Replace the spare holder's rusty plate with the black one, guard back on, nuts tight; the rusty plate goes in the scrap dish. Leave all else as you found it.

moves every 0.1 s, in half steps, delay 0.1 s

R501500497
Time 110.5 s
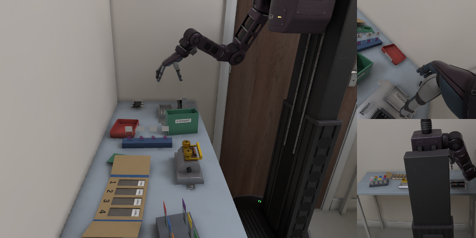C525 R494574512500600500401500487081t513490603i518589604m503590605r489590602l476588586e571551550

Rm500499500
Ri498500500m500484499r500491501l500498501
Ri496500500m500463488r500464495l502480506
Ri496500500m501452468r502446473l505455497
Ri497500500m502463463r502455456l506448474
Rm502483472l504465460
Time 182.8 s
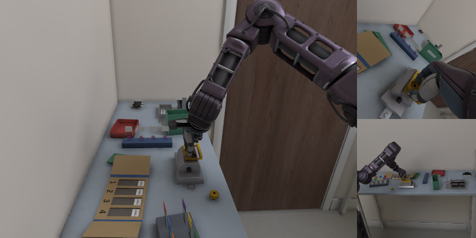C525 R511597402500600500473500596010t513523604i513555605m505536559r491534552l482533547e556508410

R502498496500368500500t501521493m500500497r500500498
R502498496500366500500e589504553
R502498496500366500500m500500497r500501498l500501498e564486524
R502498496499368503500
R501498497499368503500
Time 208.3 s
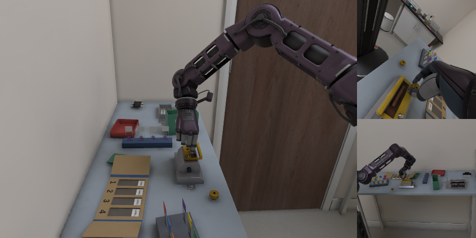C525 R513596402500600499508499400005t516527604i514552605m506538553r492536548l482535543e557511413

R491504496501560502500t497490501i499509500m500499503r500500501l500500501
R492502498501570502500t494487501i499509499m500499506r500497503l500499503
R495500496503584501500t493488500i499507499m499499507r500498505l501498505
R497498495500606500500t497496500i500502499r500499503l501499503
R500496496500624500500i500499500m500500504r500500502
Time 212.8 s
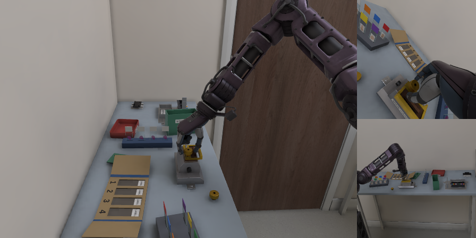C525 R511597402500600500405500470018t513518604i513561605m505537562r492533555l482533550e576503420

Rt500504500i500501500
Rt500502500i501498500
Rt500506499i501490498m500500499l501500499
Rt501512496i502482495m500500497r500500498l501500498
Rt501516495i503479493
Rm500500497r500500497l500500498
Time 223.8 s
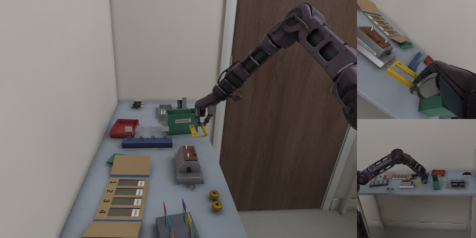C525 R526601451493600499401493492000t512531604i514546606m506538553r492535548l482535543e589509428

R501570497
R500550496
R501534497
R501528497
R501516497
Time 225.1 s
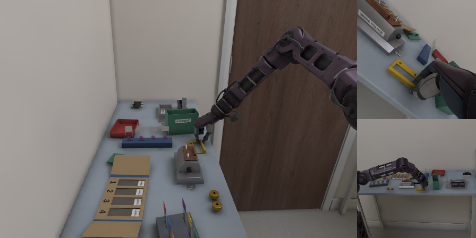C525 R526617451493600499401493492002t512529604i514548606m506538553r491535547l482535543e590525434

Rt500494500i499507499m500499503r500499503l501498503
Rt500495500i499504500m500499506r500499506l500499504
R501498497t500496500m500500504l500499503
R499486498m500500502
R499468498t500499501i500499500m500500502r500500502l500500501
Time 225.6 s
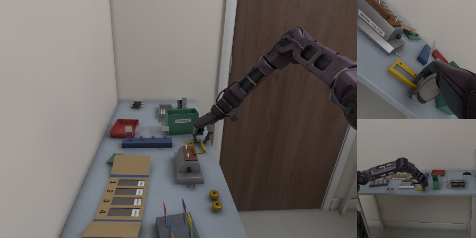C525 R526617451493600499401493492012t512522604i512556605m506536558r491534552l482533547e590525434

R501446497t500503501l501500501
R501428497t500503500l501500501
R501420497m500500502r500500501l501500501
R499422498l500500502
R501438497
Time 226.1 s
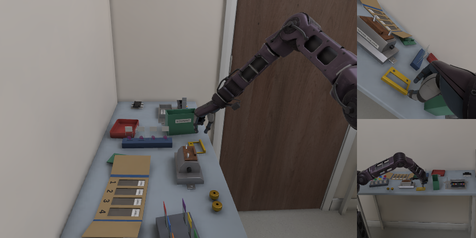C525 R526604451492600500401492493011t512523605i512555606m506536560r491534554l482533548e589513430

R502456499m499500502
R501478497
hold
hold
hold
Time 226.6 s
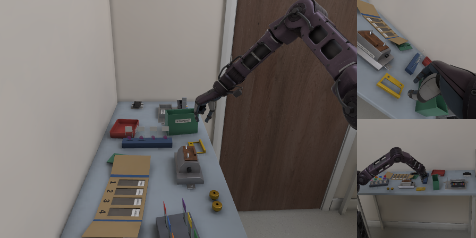C525 R526594451493600499401493492010t512523604i513555606m505536562r491534555l482533550e589506426

Ri500502500
Rt500492502i500510502m500501510
Rt500480502i502521502m499510528
Rt500471500i505528499m499534540
Rt500474497i504523497m500550532
Ri506514497m501541516
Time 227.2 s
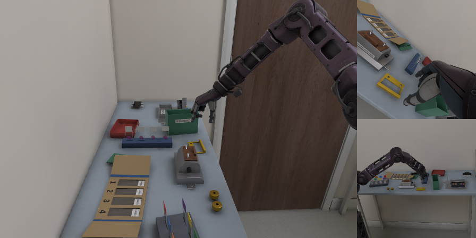C525 R526594451493600499401493492053t512501606i515579607m504553598r491534555l482533550e589506426

Rm502525502
Rt500497499m501510499
hold
Rm500502500
hold
hold
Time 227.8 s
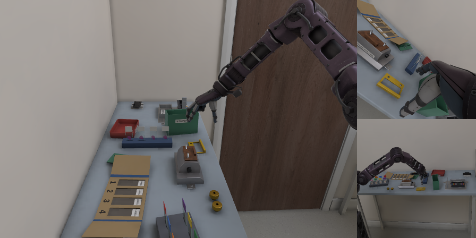C525 R526594451493600499401493492081t512490603i520588605m505589605r491534555l482533550e589506426

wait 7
R499482491t500511501i500493500m500492500
R495466480t500517501i500488500m500487500
R488464451i500488500m500488500
R482476417t500512500i500488500m500488500
R476488388t500514500i500487500m500488500
R470492372t500515500i500487500m500488500
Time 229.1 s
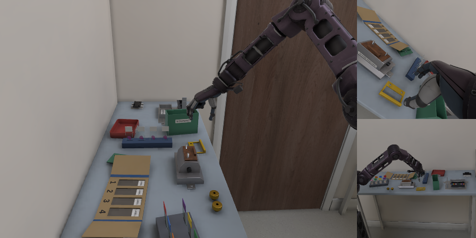C525 R524589443492600500401492493056t512506604i520575605m505576605r491534555l482533550e590500423

R469492371t500513500i500488500m500488500
R473492380t500510500i500488500m500488500
R480494407t500502500i500495500m500489500
R486496436t500503500i500495500m500495500
R493498466t500499500i500499500m500500499
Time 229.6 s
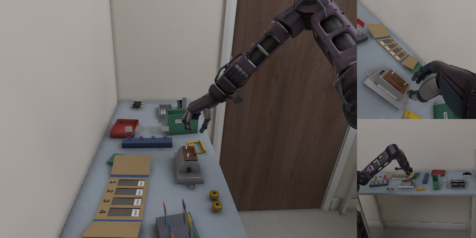C525 R517587414493600500401493493021t512523604i520556605m505557605r491534555l482533550e591499423

Rt501505499i499497499m500499499l501500499
Rt500502500i500499500m500498500l501500500
Rt500503499i500498500m500498500
Rt501507498i500496499m500496499r500500498l500500499
R499508498t500501500i500499500m500499500r500499500l500500501
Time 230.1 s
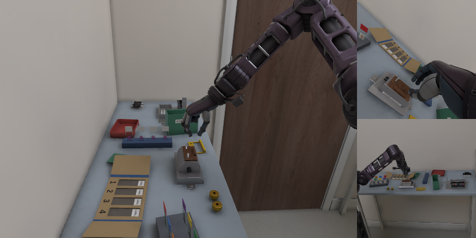C525 R516587410493600500401493492016t513526604i520554605m505554605r491534555l482533550e591500423

R499524498t500505499i500499499m500498499r500500499l500500499
R499540498t500497501i500501501m500501501r500500501l500500501
R499546498499502498500t500496501i500502501m500501501r500500501
R498542497
R500534496i500501500
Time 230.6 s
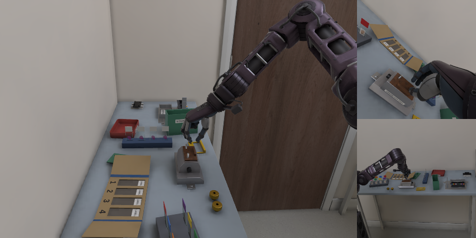C525 R516594410493600499401493493013t513528604i520553605m505553605r492534555l482533550e591508428

R501528497t500504500i500494500m500495500
R502524499i500494500e497526511
R500520500m500495500e495518508
Rt500504500i500494500m500495500
Ri500494500m500495500
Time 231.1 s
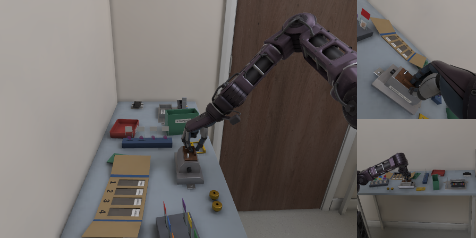C525 R516601410493600499400493493007t513529604i520548606m505549605r492534555l482533550e590516431

Rt500499500i500494500m500495500
Rt500502499i500497498m500499499
R501502497t500508498i499496498m500498498r500500499l500500499
R501492497t501514496i499496498m500497498r500500497l501500498
R502482499t501515495i499496498m500496498
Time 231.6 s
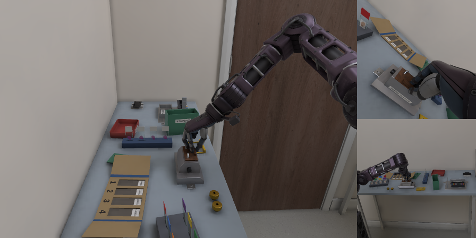C525 R515601410493600499400493493003t513528605i520543606m505545605r492534555l482533550e590516431

R501474497i499496497l501500498
R502468496m499496498r500500498l501500498
R501458497i498494497r500500498
R499450494
R487442482500504500500t501511496m499494497r500500498l500500498
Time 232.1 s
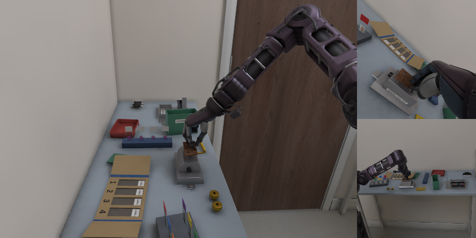C525 R516595410493600499400493493002t513531604i521545606m505546605r492534552l483533547e590509428

R475440466500508500500
R456454445500518500500
R440476426500526500500i498492497r500501498l500501498e439502481
R433492419500530500500e420516481
R435498425501526502500e414510468
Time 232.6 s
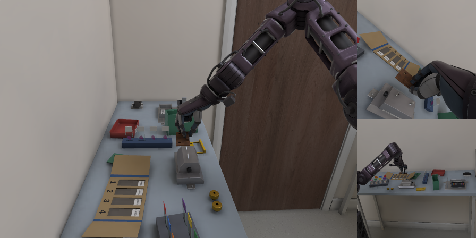C525 R508583401494600500400494504002t513531604i520545606m504545605r492534550l482533545e582499420

R449498437501520502500e431504468
R467498454499514503500i498493497r500501499l500501499e453502473
R485496476
hold
hold
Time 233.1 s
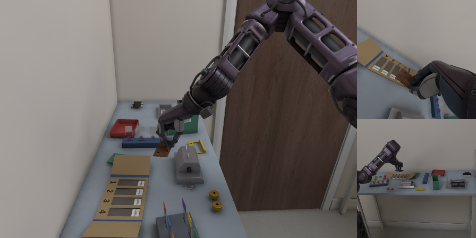C525 R497583388493600501402493520002t513531604i520545606m504545605r492535548l482535543e567500413

R502498499
hold
B500499501
B501494502
B502486503
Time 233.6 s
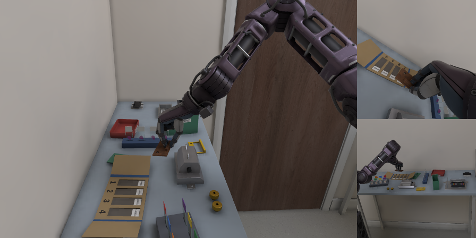C525 R497583388493600501402493520002t513531604i520545606m504545605r492535547l482535543e567500413

B504477505
B505470507
B507464509
B507458510
B508452511
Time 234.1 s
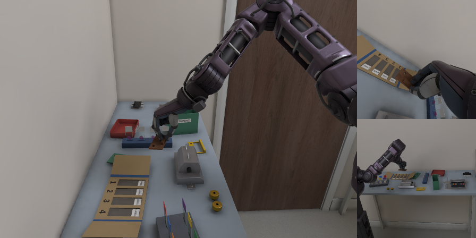C525 R492583397493600501402493518002t513531604i520545606m504545605r492535547l482535543e563500424

B509447512
B510443513
B511440514
B511437515
B512435515
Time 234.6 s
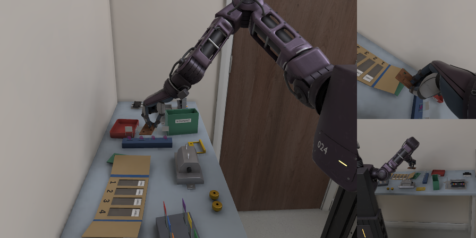C525 R482583419493600501401493513002t513531604i520545606m504545605r492535547l482535543e551500449

B511434515
B511435515
B511437515
B511438515
B511441514
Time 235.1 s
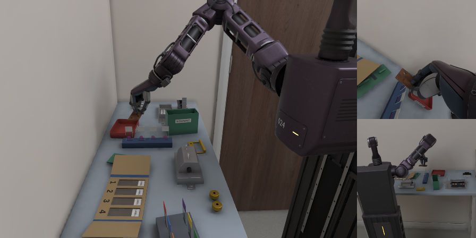C525 R469583444493600500401493508002t513531604i520545606m504545605r492535547l482535543e535500478

B510444513
B509449512
B508455511
B507461509
B505467508
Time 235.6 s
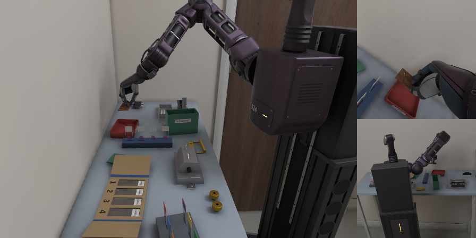C525 R456583464493600500400493503002t513531604i520545606m504545605r492535547l482535543e521500501

B504474506
B503481504
B502489502
hold
hold
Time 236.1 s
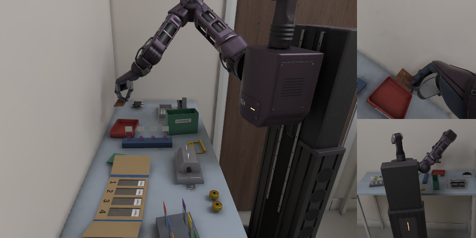C525 R450583473493600500400493501002t513531604i520545606m504545605r492535547l482535543e515500511

R502498496
hold
hold
hold
hold
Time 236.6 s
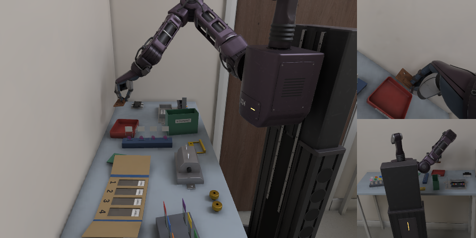C525 R450583473493600500400493501002t513531604i520545606m504545605r492535547l482535543e515500511

hold
R503518501499500503500
R505544504500502504500
R507576507501502509500
R508594509502504511500
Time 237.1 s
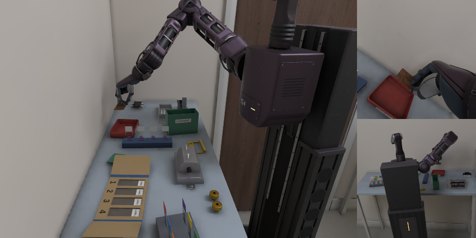C525 R450589473491600500400491502002t513531604i520545606m504545605r492535547l482535543e513504513

R509598506501502509500
R507588503500502507500
R503570501
R503554501
R502538499t500512496i498492497r499501499
